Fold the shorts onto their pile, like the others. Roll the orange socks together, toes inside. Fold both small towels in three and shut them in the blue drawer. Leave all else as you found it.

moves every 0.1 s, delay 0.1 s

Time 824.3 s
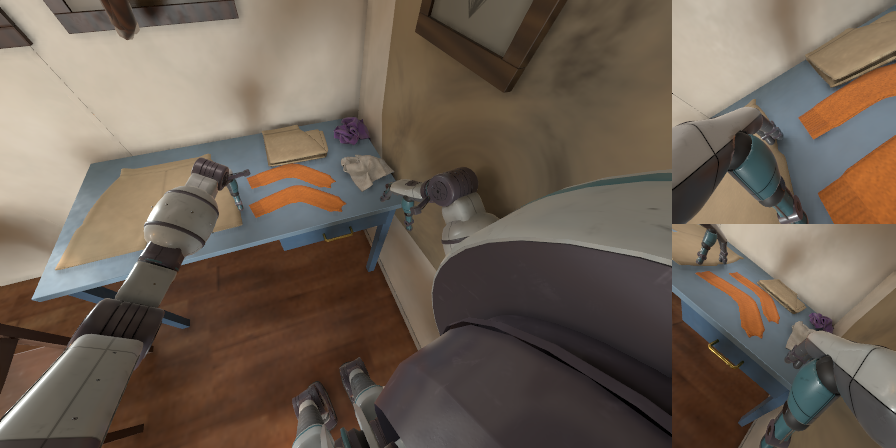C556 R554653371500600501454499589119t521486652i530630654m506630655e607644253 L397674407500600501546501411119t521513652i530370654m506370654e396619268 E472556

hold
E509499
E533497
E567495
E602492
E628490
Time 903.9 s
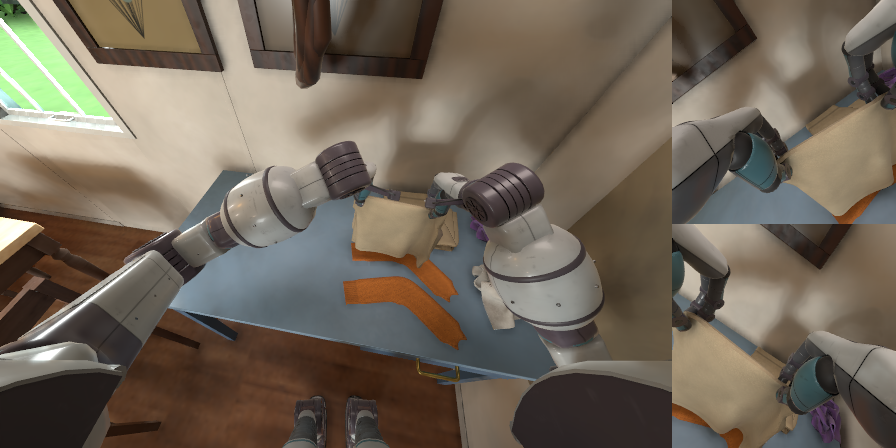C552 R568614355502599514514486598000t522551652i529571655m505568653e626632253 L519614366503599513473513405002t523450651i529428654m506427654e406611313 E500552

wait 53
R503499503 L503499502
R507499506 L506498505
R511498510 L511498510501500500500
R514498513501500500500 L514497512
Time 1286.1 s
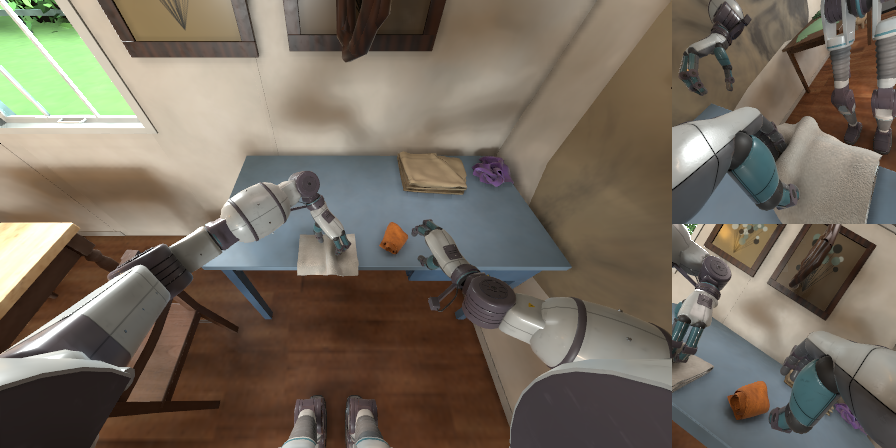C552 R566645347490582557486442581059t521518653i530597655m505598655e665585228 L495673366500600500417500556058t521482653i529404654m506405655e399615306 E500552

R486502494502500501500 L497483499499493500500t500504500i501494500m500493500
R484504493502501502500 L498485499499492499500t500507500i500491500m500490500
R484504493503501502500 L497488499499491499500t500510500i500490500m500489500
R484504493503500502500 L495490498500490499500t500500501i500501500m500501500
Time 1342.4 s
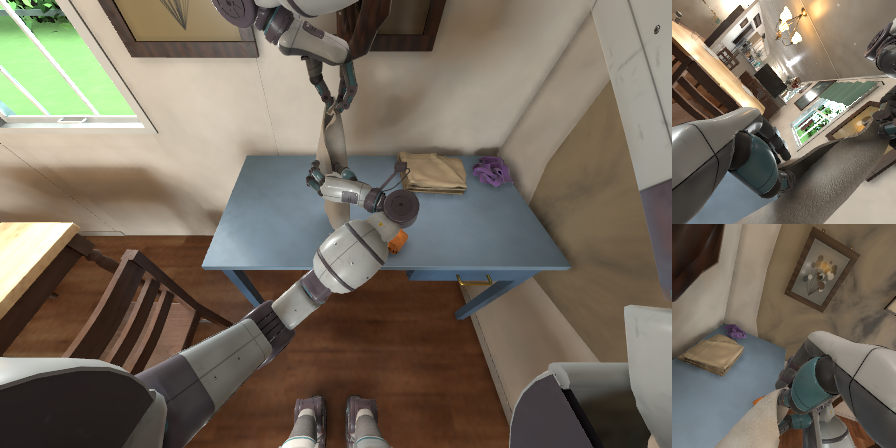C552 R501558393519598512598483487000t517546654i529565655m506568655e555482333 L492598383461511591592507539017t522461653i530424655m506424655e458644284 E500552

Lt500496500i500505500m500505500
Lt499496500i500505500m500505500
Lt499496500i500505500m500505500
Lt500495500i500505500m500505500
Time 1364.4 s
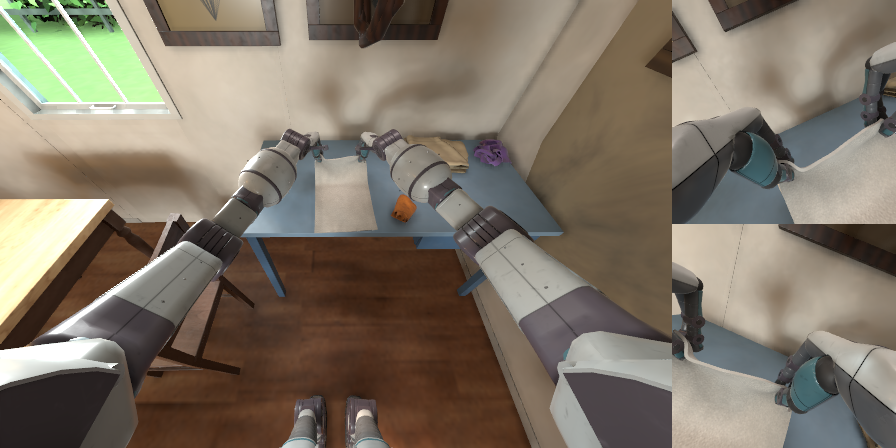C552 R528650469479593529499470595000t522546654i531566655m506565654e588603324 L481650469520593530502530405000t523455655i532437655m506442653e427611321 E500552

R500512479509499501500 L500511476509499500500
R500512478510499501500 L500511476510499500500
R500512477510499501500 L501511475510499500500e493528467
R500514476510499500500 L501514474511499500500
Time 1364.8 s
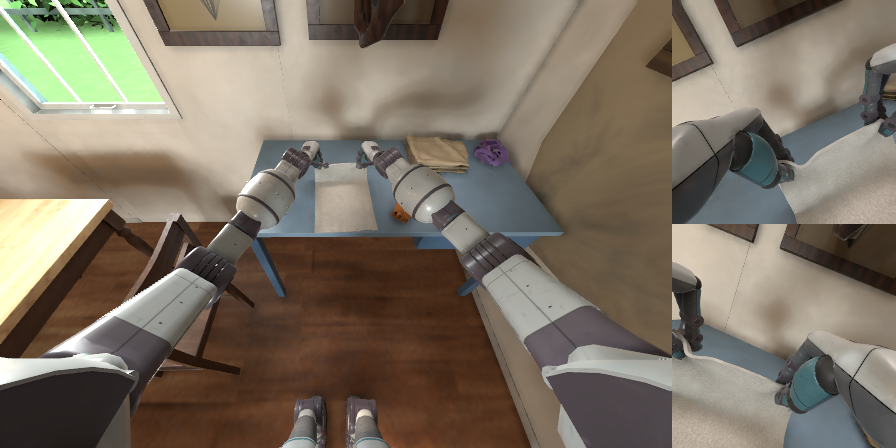C552 R528654461478588542498456590000t522546654i531566655m506565654e593613313 L481653459519588543502544410000t523455655i532437655m506442653e422623309 E500552

R501515477510499500500 L500514474510499500500
R500517477510499500500 L500516475510500500500
R500517479510500501500 L500516477509500500500
R499516480509500501500 L501518477509500500500
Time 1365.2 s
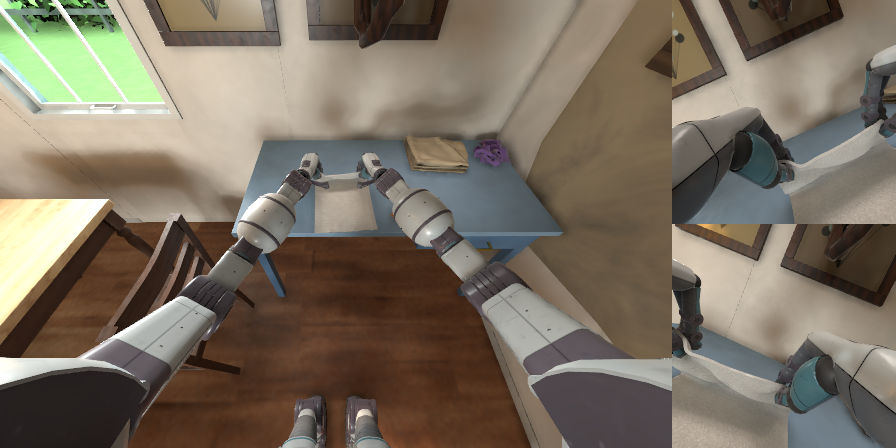C552 R529659452477581553497445583000t522546654i531566655m506565654e594625300 L481658449519581555503555417000t523455655i532436655m506442653e422634296 E500552

R500518480508500501500 L501518478508500501500
R500517480508500500500e486525470 L501518479507500501500
R501518482507500500500e485522471 L500517482507500500500
R500516485506500500500 L501517483506500500500
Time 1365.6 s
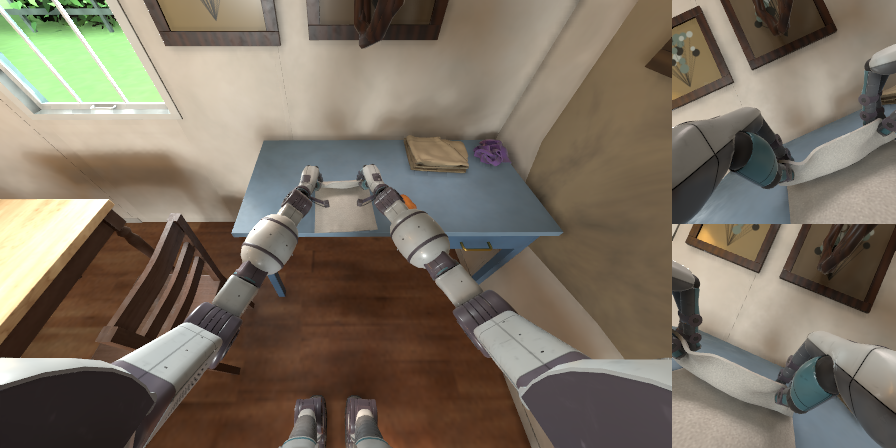C552 R529666445476575562497436577000t522547654i531567656m506566654e590636288 L481665441518576563502563423000t523455655i532436655m506442653e426643283 E500552

R499514487504500500500 L500515486505500500500
R499513489504500500500 L500513489504500500500
R499510491504500500500 L500512491503499500500
R500512492503501500500 L501512491503499500500
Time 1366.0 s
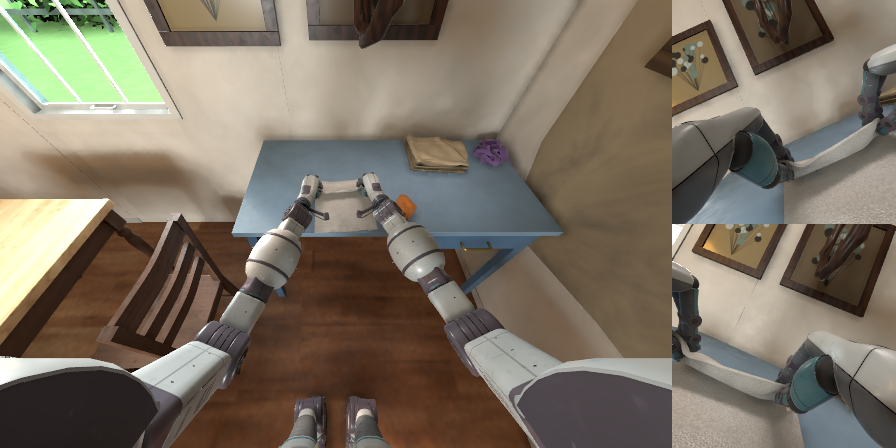C552 R529671440476571566497431573000t522547654i531567656m506566654e584643279 L481670436518571568502569427000t523455655i532436655m506442653e432649273 E500552

R500509494502501500500 L501510493
R500509495501500500500 L500508495502500500500
R500504497501500500500 L499504498
L500504498
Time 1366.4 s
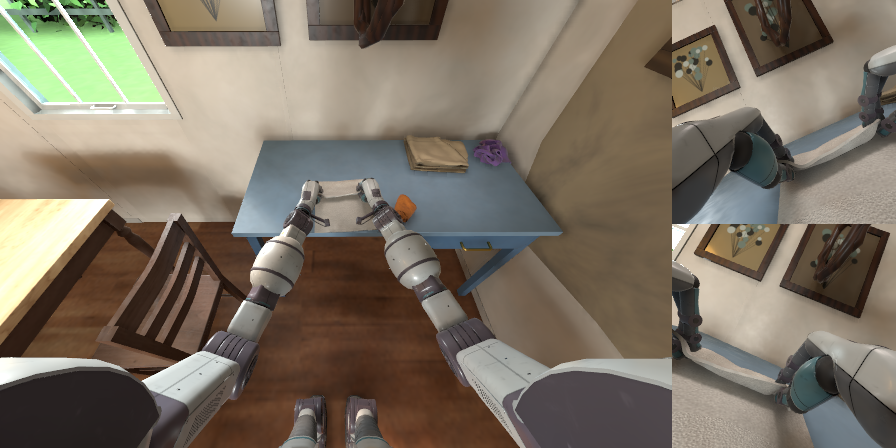C552 R529674438476569568497429571000t522547654i531567656m506566655e579646275 L481674434518569570503571429000t523455655i532436655m506442653e438651269 E500552

Rm501495497
hold
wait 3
L500500499
L500500498
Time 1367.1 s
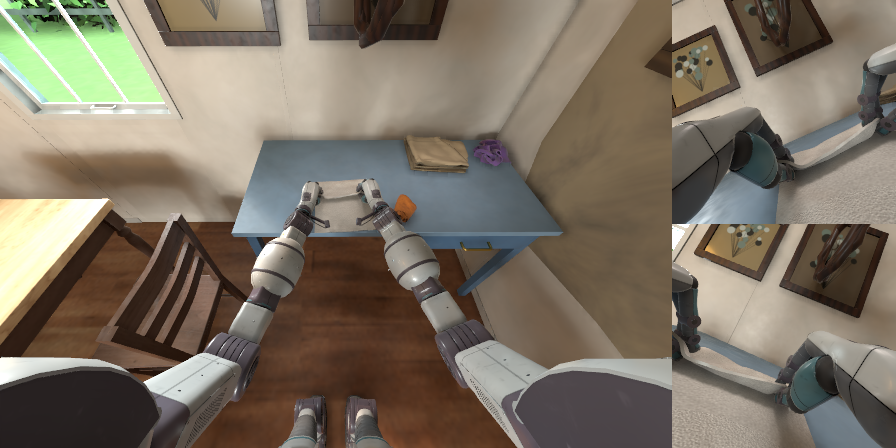C552 R529674438476569568498429571000t522547654i531567656m506566654e578647274 L481674433518569570503571429000t523455655i532436655m506442653e439651268 E500552

L500501498
hold
hold
hold
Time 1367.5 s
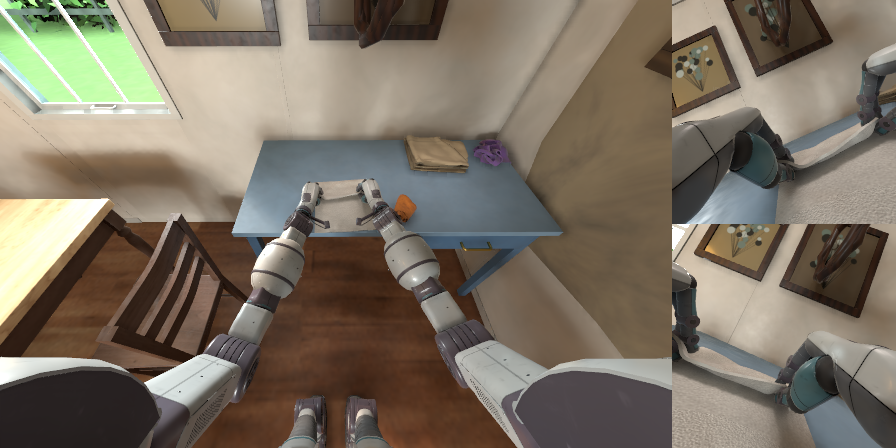C552 R529674438476569568498429571000t522547654i531567656m506566654e578647274 L481675433518569570503571429000t523455655i532436655m506442653e439652267 E500552

R500500497 L500500498
R500500493501499499500 L500499496500500501500
R500500491 L500500495
R500499492 L500499495
R500499495
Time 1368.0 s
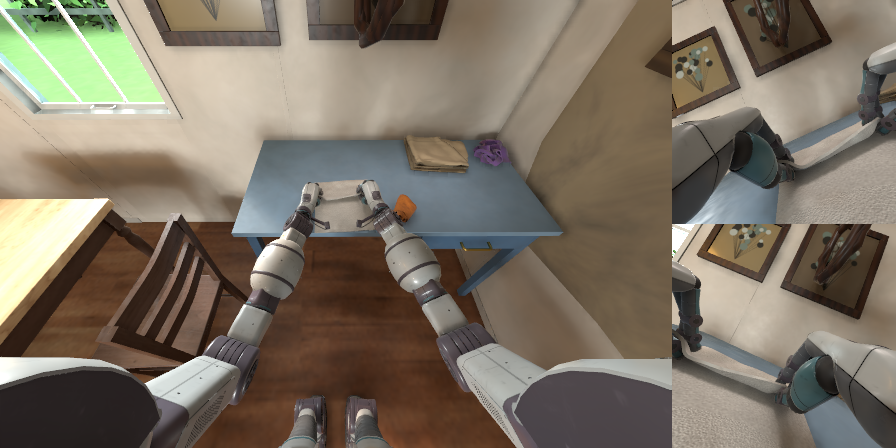C552 R529675436476569568497429570000t522547654i531567656m506566654e579648272 L481675432518569570502571429000t523455655i532436655m506442653e439652266 E500552

R500501496 L500500498i497514494
Rt501515495i498490496m500497498 Lt500482494i497510496m500500499
R500500500t500508498i498496498m500500499 L500499500t499488497i498505498m500497500
R500498502t500499499i499504499m500505500 L500498502t499497499i500495500m500492501
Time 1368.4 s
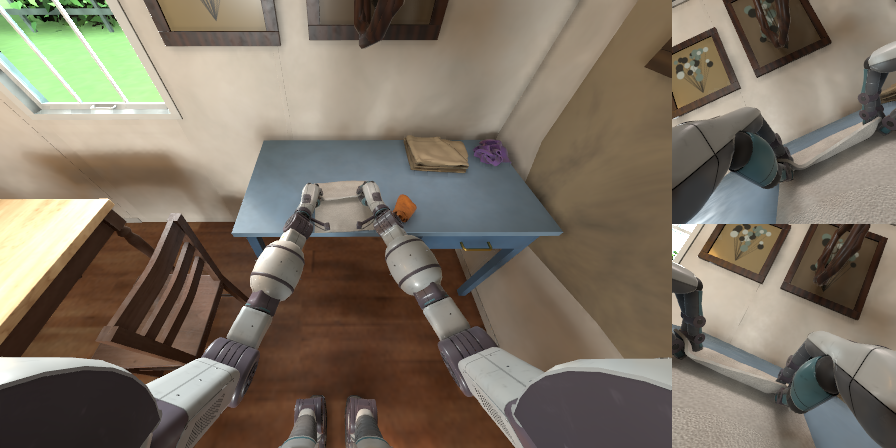C552 R529674434476569569497429570000t522547654i531567656m506566654e580648270 L481674431517569570502571429000t522454654i530434656m506441653e438652265 E500552

R500497503t500501499i499500499m500501500 L500497503t499496499i500502499m500495501
R500497503t500498499i500502498m500504500 L499498503t500499499i500499498m501492501
R500497503i500500499m500502500 L499497503t500498499i500503498m501496501
R499496503t500495500i500504499m500506500 L500496503t500502498i500499497m501494500
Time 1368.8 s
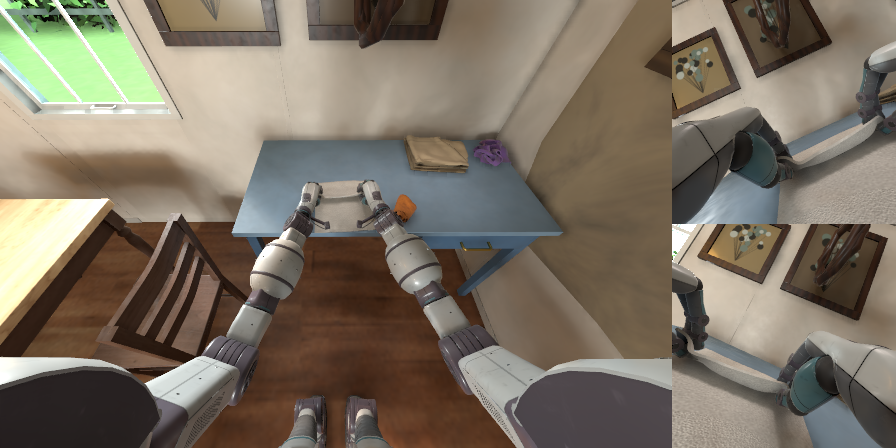C552 R529673435476569569497429570003t521546653i530570655m506569654e580648271 L481674432517569570502571429000t521452654i530431656m506434654e438652266 E500552

R499496503t501496500m500503500 L500496503t500500499i500501498m500499500
R500497501t500495500i500505500m500505500 L500497501t500504499i499497498m499497500
R500497498t500498500i500502501m500502500 L500498498t500505500
R500498494t500496500i500505501m500504500 L500498494t500508500i499493500m500495500
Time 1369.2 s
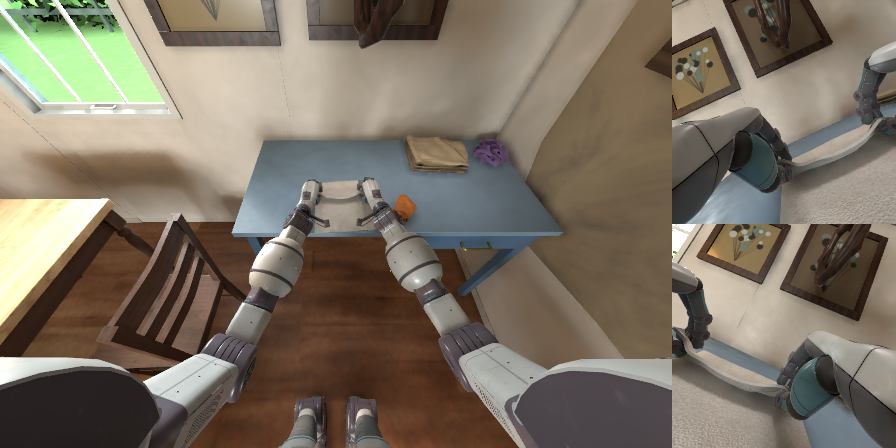C552 R529672436476569569497429570012t521541653i530574654m506574654e580647272 L481672433517569570502571429003t521453653i530430653m506429655e437652267 E500552

R500497491t500498500i500502500m500502500 L500498491t500504501i500496502m500497500
R501498489499500500500t500495500i500505500m500505500 L500497489t500505501i501495502m500495500
R500497488498500500500t500499500i500501500m500501500 L500497487499500500500e486501493
R500496486497500500500t500496500i500504500m500504500 L500496485497500500500t500506500i500495500m500494500e479500493
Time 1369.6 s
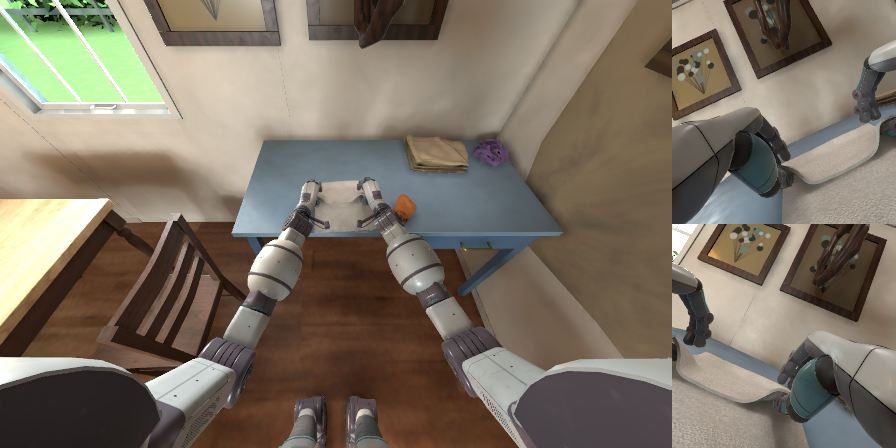C552 R529671432476569568497429571020t521538653i530578654m506578654e582648270 L481671429517569570502571429016t521460653i530424654m506425655e436652264 E500552

R499496482496500500500t500498500i500501500m500501500 L499496483496500500500t500501500i500499500m500499500
R500495480495500500500t500495500i500505500m500505500 L500495480495500499500t500503500i500497500m500497500
R501494476493500500500t500493500i500507500m500507500 L500493477493500499500t500505500i500495500m500495500
R502491466489500500500t500491500i500509500m500509500 L501491468489500499500t500509500i500491500m500491500
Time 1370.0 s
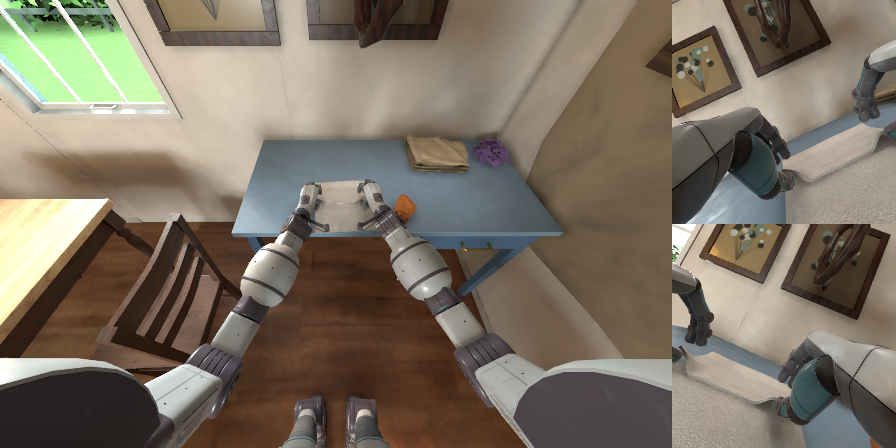C552 R529670425477573565497433574027t521534653i530581655m506581654e589647266 L481670422518573566503567426023t521464653i530421655m506421655e428652260 E500552

R501490454485500499500e551481491 L500490458484500500500t500509500i500491500m500491500
R501490447482500499500 L501490452482500500500
R501491446481499499500 L501490452481501500500e465490495
R501495448480499499500 L502494452480501499500e471492496
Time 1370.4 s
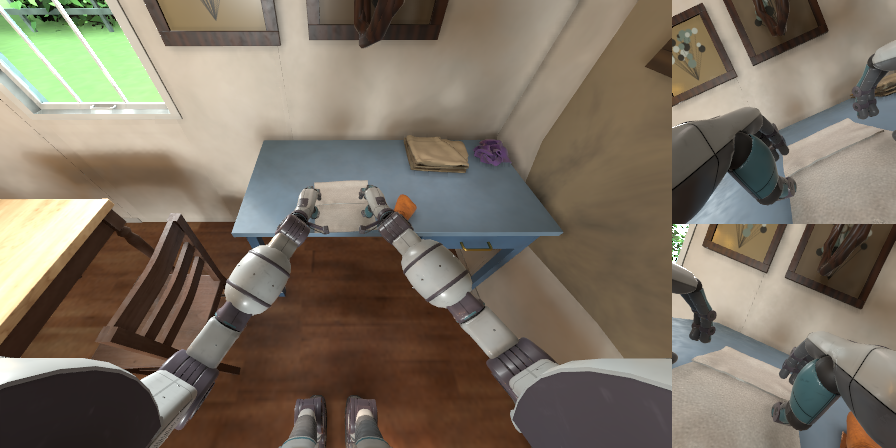C552 R530666409478583551497447585044t521526653i530590655m506590654e606641262 L481666407518583552504553415042t521473653i530411655m506411655e415650257 E500552

R502496451480499499500 L501496454480500499500e477493497
R501498452480500500500 L501498455480500499500
R501499453481500500500 L501499456481501500500
R501502454480500499500 L501501455481502500500
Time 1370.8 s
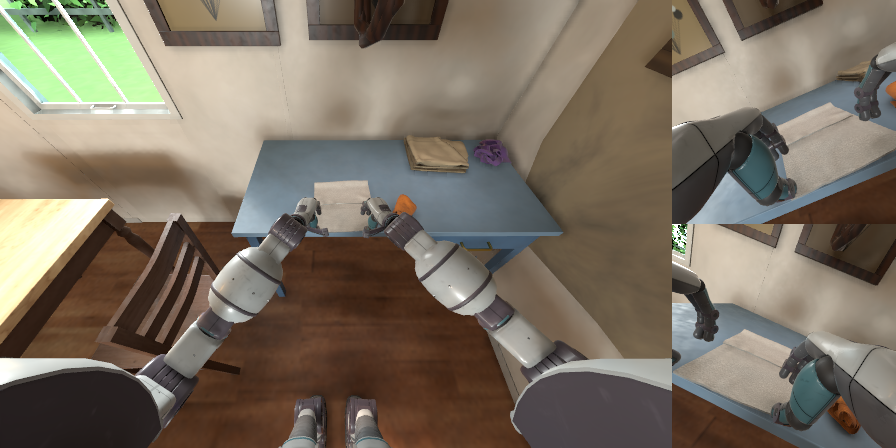C552 R530665387478593528497470595044t521526653i530590655m506590654e619635259 L482665387520594529504529404044t521474653i530410655m506410655e406648254 E500552

R501504455480501499500 L501504455480502500500
R502505457480502499500e510492500 L500505457480502500500
R502507461482502499500e508494500 L500507461481502500500
R501504476488501500500 L500504475487501500500
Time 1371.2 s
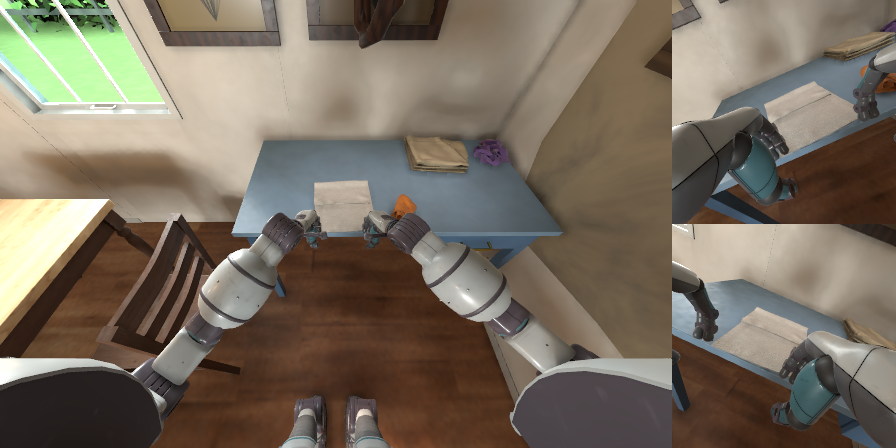C552 R531667368479598504498496600045t521526653i530590655m506590654e624632257 L483667368520598504502504400044t521474653i530410655m506410655e402647252 E500552

R500502490494500500500 L500503490
hold
L500500501
hold
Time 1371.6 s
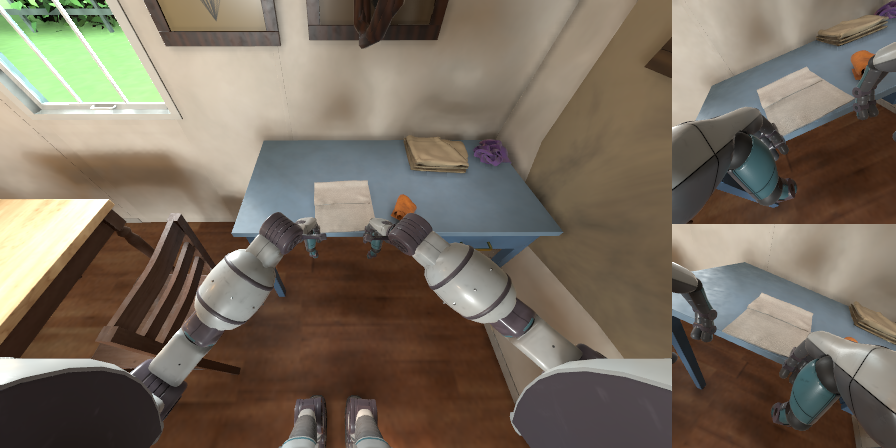C552 R531668361479598494499506600045t521526653i530590655m506590654e625631257 L483668360520598494501493400044t521474653i530410655m506410655e401647252 E500552

hold
hold
R501500498 L500499500
L500498500
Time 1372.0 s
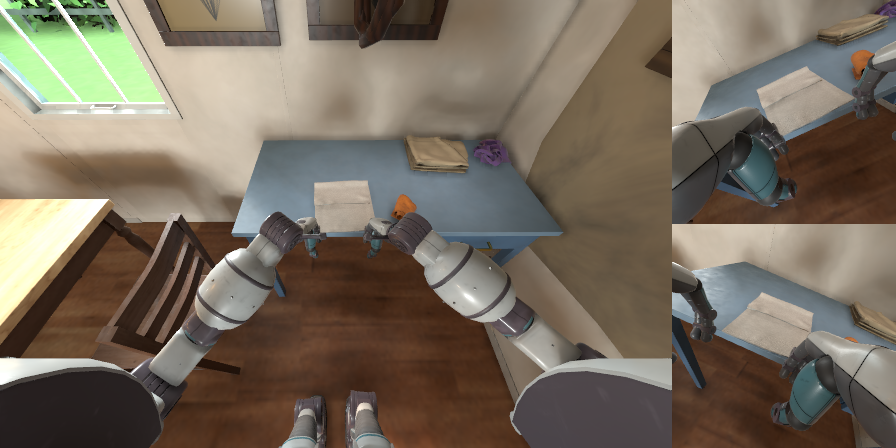C552 R531668361479598493499506600045t521526653i530590655m506590654e625631258 L483668360520598493501493400044t521474653i530410655m506410655e402647252 E500552

hold
hold
hold
B502500500
B511499500
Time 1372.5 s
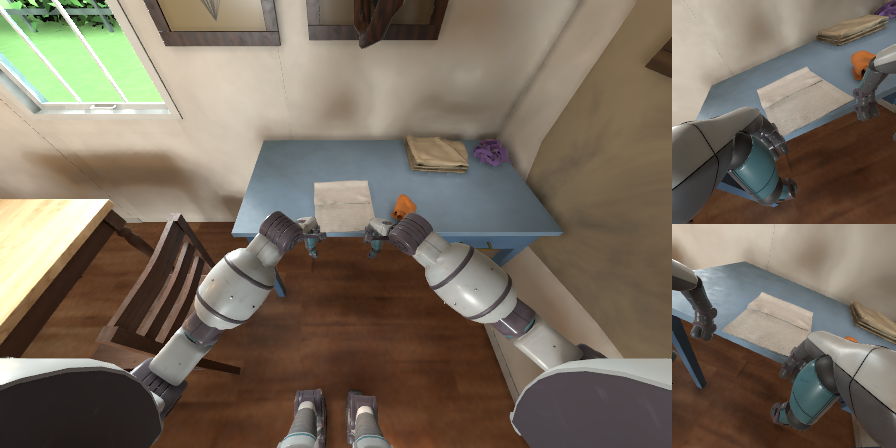C552 R531668360479598493499506600045t521526653i530590655m506590654e625631257 L483667360520598493501493400044t521474653i530410655m506410655e402646252 E500552

B525497501
B542496501
B554494502
B560494502
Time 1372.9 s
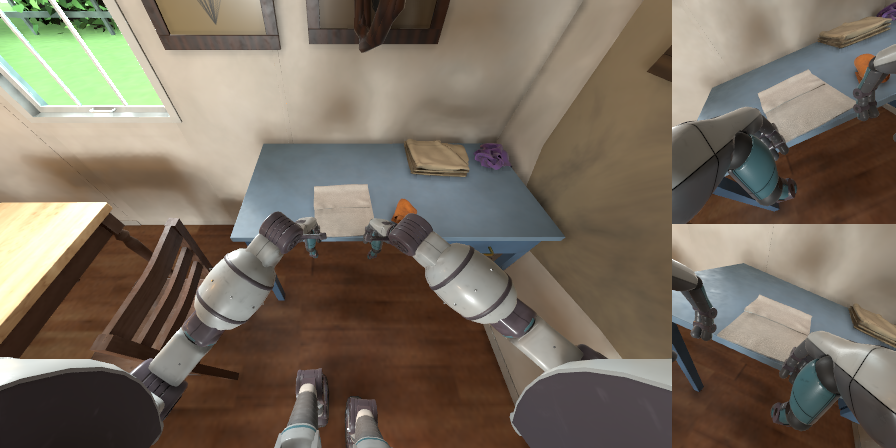C551 R531667361479598494499506600045t521526653i530590655m506590654e625631259 L483666361520598494501494400044t521474653i530410655m506410655e402647254 E500552

B559494502
B552495501
R499498496 L500498497 B540496501
B525497501
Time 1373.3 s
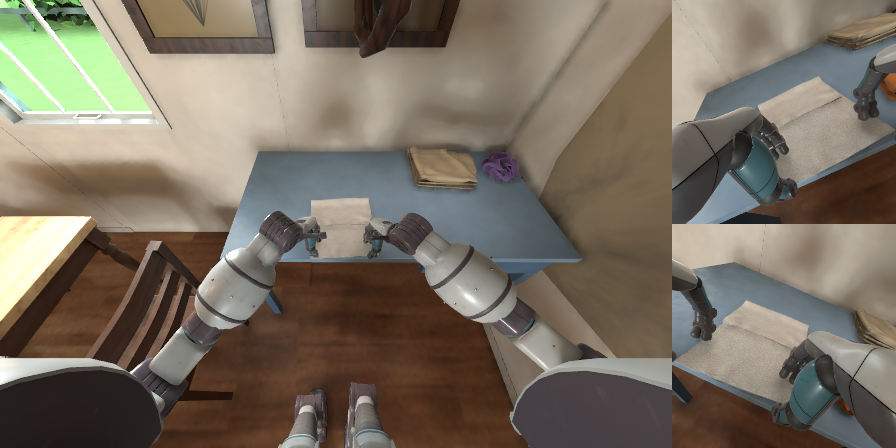C552 R531668360479598493499507600045t521526653i530590655m506590654e625631256 L483668360520598493501492400044t521474653i530410655m506410655e401646251 E500552

hold
hold
hold
hold
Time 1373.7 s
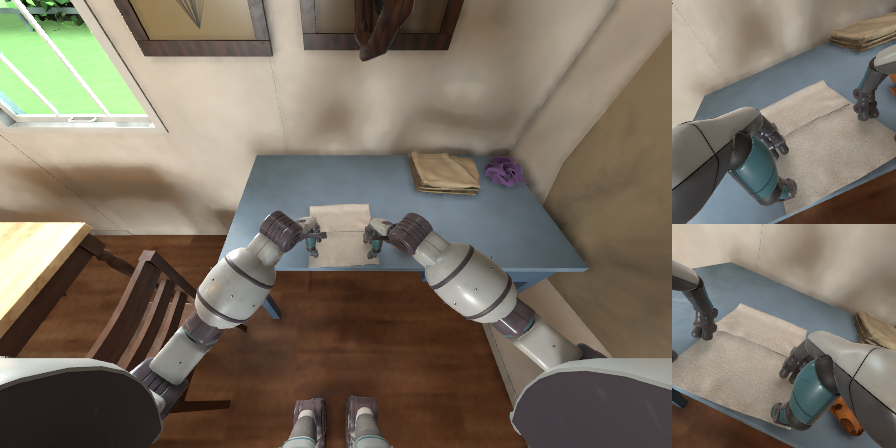C552 R531669359479598493499507600045t521526653i530590655m506590654e625631255 L483668360520598492501492400044t521474653i530410655m506410655e401646251 E500552

hold
hold
hold
hold
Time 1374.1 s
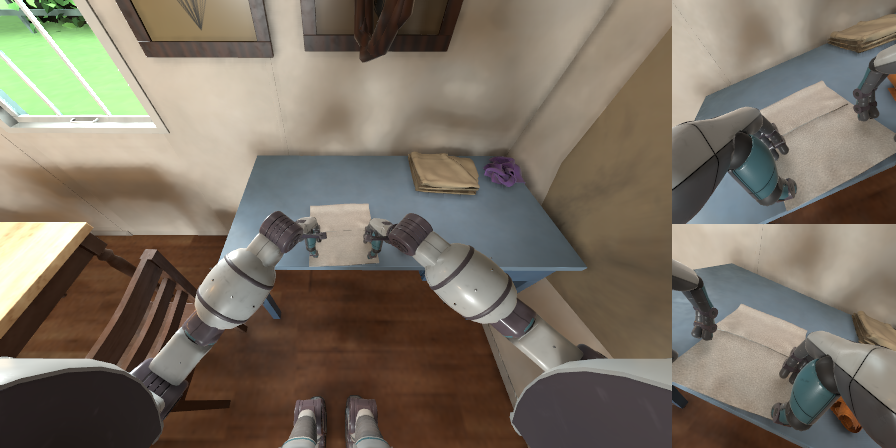C552 R531668360479598493499507600045t521526653i530590655m506590654e625631257 L483667360520598493501493400044t521474653i530410655m506410655e402646252 E500552

hold
hold
R502501497 L499502493501501500500
R504504493500501500500 L499507485501501499500
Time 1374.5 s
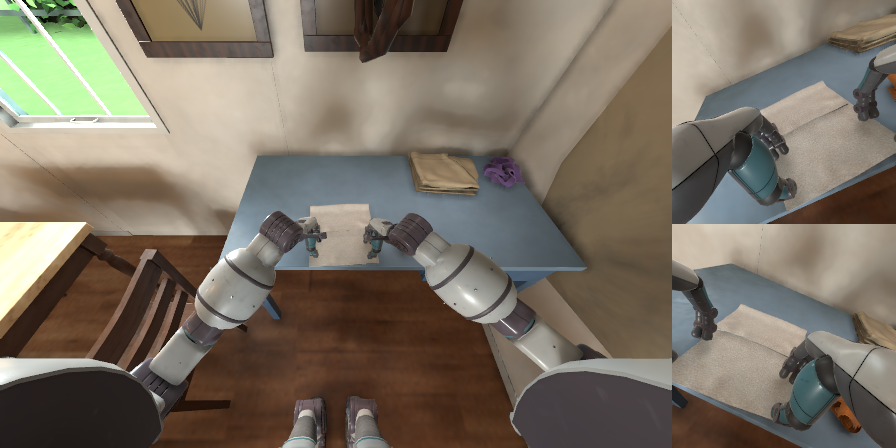C552 R531668360479598494499506600045t521526653i530590655m506590654e625631257 L483667360520598493501493400044t521474653i530410655m506410655e402647253 E500552

R505507489 L499511480
R503508489 L499510483
R501508492 L499509489
R500508495 L500509494
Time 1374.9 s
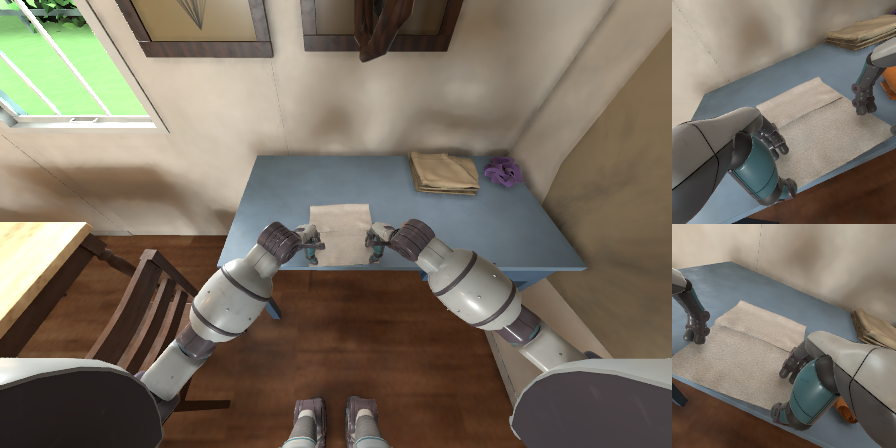C552 R533670357479598494500506600045t521526653i530590655m506590654e627631254 L482670354521598494500494400044t521474653i530410655m506410655e399647246 E500552

R500508497 L500508497
R500506497 L500505498
R500503498
L500501499
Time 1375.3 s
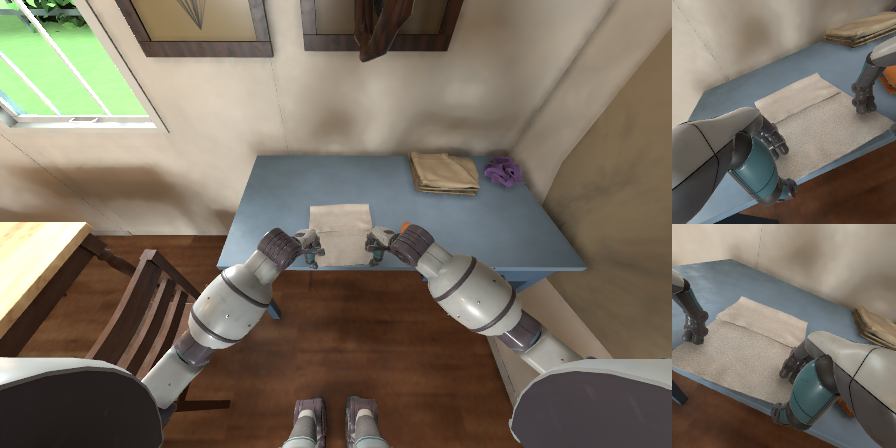C552 R533673355479598494500506600045t521526653i530590655m506590654e627631251 L482673352521598494500494400044t521474653i530410655m506410655e399647242 E500552

hold
hold
R500501500 L500502500
R500503500 L501504499
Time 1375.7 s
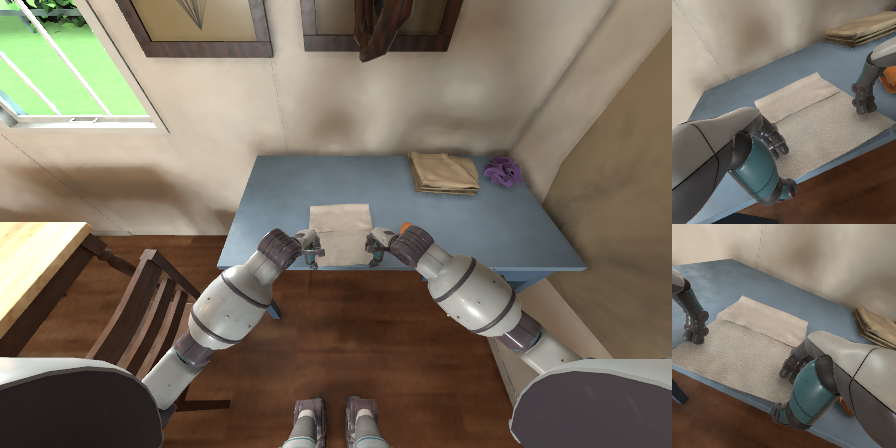C552 R533673355479598494500506600045t521526653i530590655m506590654e627631251 L482673352521598494500494400044t521474653i530410655m506410655e399647242 E500552

R499505500 L502505499
R499506500 L502505499
R499505500 L501505500
R499504499 L500505500
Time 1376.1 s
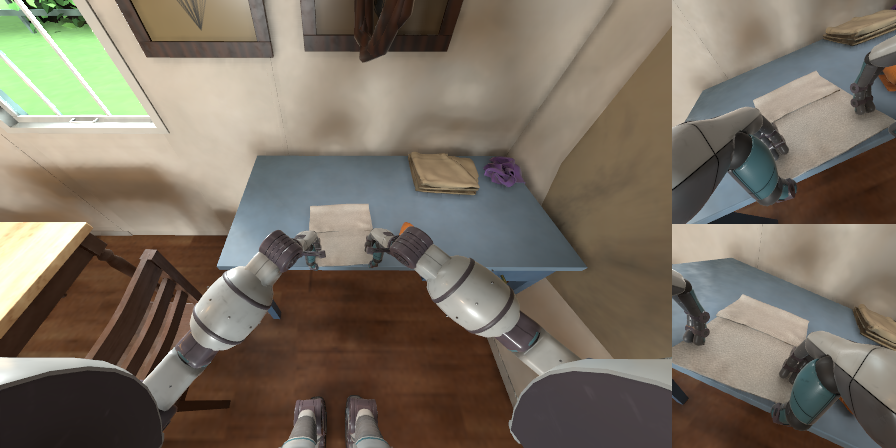C552 R532675355479598494500506600045t521526653i530590655m506590654e626632251 L483675352521598494500494400044t521474653i530410655m506410655e399647242 E500552

R499503499 L500503500
L501503500
R500502500
Lm500499500
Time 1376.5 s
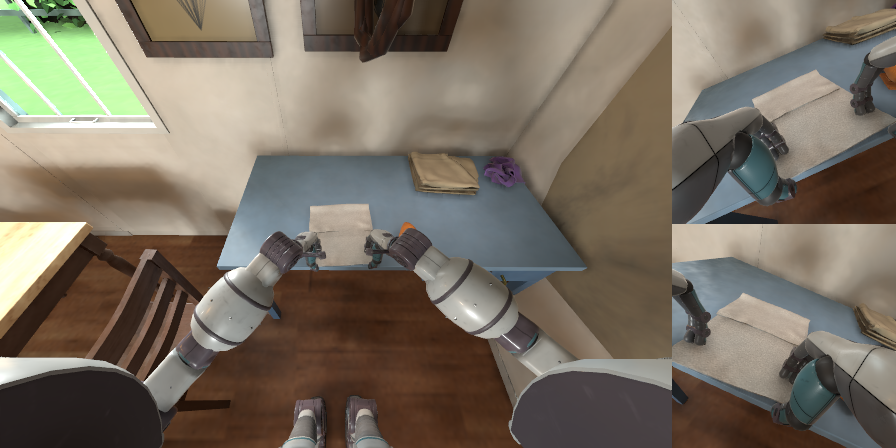C552 R532676355479598494500506600044t521526653i530590655m506590654e626632250 L483676352521598494500494400044t521474653i530410655m506410655e400648242 E500552

L500502499
hold
Rm500500501
R500502499501500500500 L500502499500500500500
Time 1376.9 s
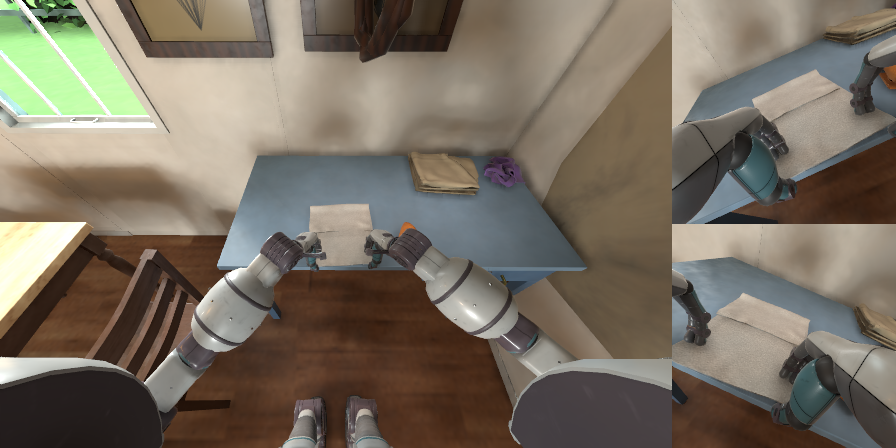C552 R532676355479598494500506600044t521526653i530590655m506590654e626632250 L483677352521598494500494400044t521474653i530410655m506410654e400648241 E500552

R500504493505500500500 L500503495505500500500
R499506486509501500500 L500505490509500500500
R499507481513501500500 L500506487513500500500m500499501
R499508480514500500500 L500507486514500500500
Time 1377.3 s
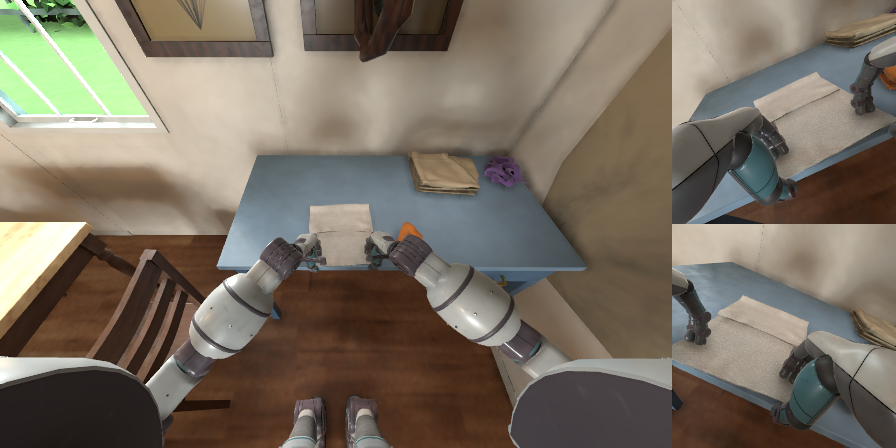C552 R532677353479598501500499600045t521525653i530590655m506591654e627633245 L483677350521598501500501400044t521474653i530410655m506409654e399648236 E500552

R500508482515500500500 L501508487515500500500
R500509485515500500500 L501508489515500500500
R500509487515500500500m499497500 L501508491515500500500m500503500
R500509489515500500500m500498500 L500508492516500499500t501498500i500501500m500502500
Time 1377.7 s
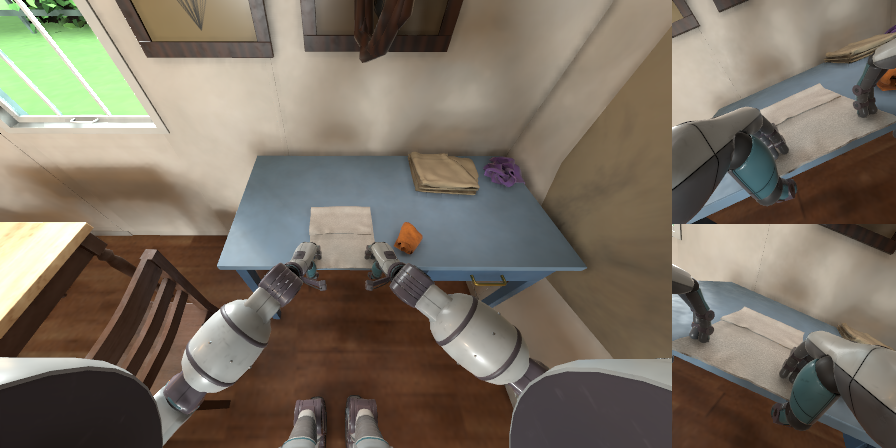C552 R532678347480596521500478598046t521525653i530590655m506593655e627634229 L483679347520596521500521402046t521474653i530410655m506406655e398647222 E500552

R500509491517500501500t501504500i500497500m500497499 L500508493517500499500t501500500m500505499
R500509492518500501500t501501500i500499500m500498499e475510452 L500508493518500499500t500499500m500502499
R500509494519501500500t501502500i500498500m500497499e465513449 L501508495519500500500t500496499i500502500m500503499
R500508496519501500500t500506499i500496499m500495499e452516446 L501508496520500500500t500499500i500501500
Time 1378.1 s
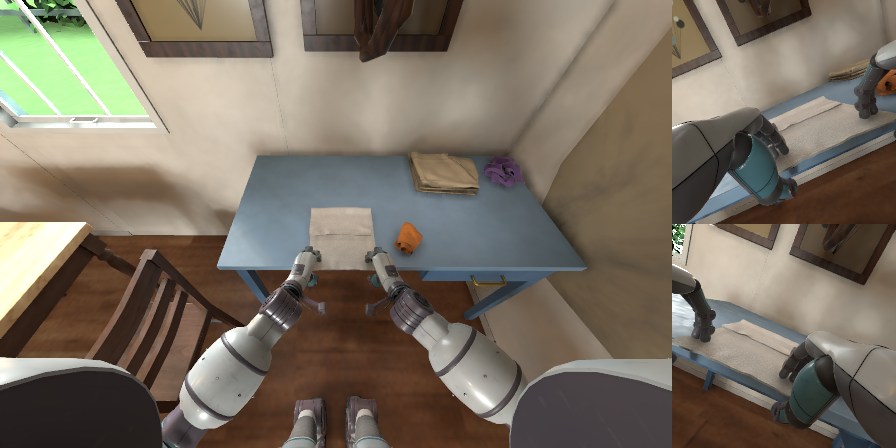C552 R532681345479588543500456590044t521527653i530589655m506594655e621637211 L483681345521588542500543410044t521474653i530411655m506407655e403647205 E500552

R499507497519500500500t500502500i500498500m500497500e439518444 L501507498519500500500t500498500i500502500m500505500
R500507497517500500500m500495500e433516449 L501506497517500500500
R500506497t500501500i500499500m500499500e450510466 L501505498t500496500i500503500m500501500e546501473
R500503499504500500500t500507499i500494499m500497499e474505485 L500503499504500500500t500499500i500501500m500501500e512500493
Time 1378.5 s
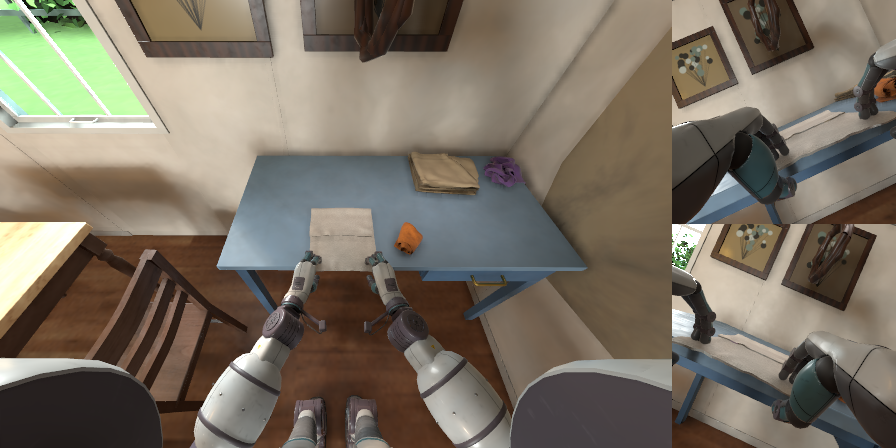C552 R532682344479575563500436577038t522530653i530587654m506591655e601643191 L483682344521575563499564423039t521471653i530413655m506410655e423649187 E500552

Rt500499500i500501500m500497499e492502495 Lt500501500m500502500e486499505
Rt500501500i500499500 Lt500502500i500499500e478499509
Rt500495501i500503501m500496500 Lm500503500e474498512
Lm500503500e470497515
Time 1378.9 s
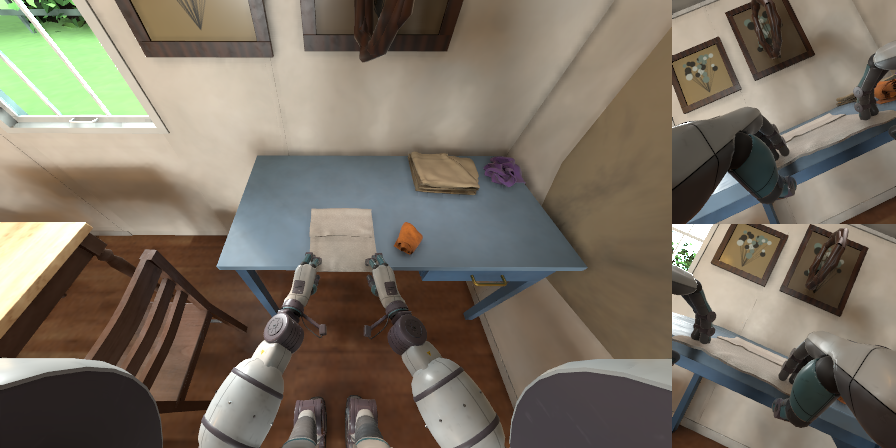C552 R532683344479573566500433574035t522533652i530585654m506590654e594644187 L483683344521573565499567426038t521470653i530414655m506411655e423648186 E500552

Ri500502500m500496500 Le468496518
Rt500499500m500496500e501500501 L500501500500500500500e466496520
Ri500499500m500497500 Lm500503499e464495523
R500501500501500500500t500502500i500498500m500498500e494501497 L500501500501500500500t500499500i500501500m500502499e476496516
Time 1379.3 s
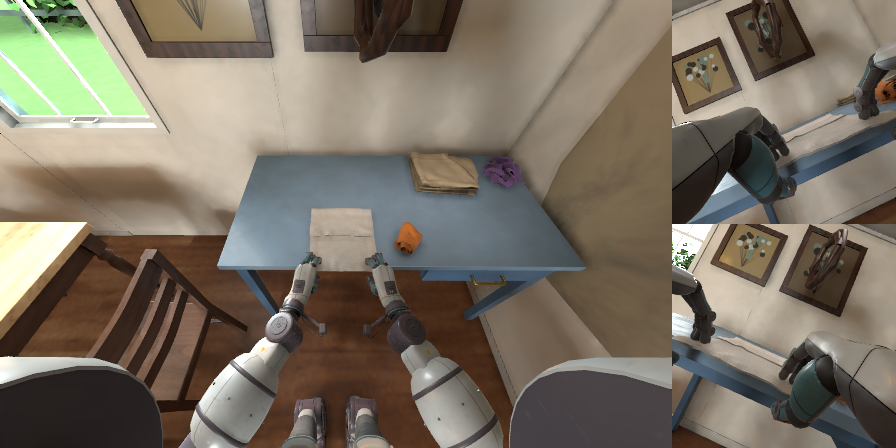C552 R532683344479572566500433574039t521529653i530587655m506589655e594644188 L483683345521573566499567426038t521471653i530413655m506412655e411647193 E500552

R500501501503500500500t500508499i500495499m500497499e481503492 L499501501503500500500t500495499i500503499m500504499e495499503
R500502500504500500500t500501500i500499500m500498499e471504488 L500502500504500499500t500499500i500502500m500502500e510501492
R500501499505501501500t500506499i500496499m500497499e466504486 L501502499504500499500t500497500i500502500m500501500
R500501500505500501500t500497501i500501501m500497500e463504487 L501501499505500500500t501492499i500505499m500504499
